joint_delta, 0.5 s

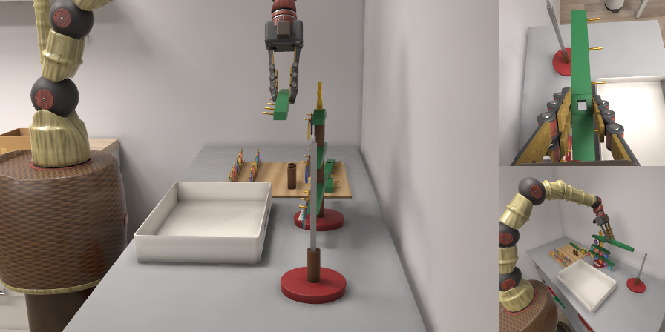R joints 13 19 19 71 -31 72 97, 645 -282 1225, -8 -49 -87, -99 17 -1, 27. Torso joints 269. Base. Camera 472 -1615 1410, 6 96 -26, 100 -7 -3

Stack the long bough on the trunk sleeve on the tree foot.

R604554480438500472396491 B500500500
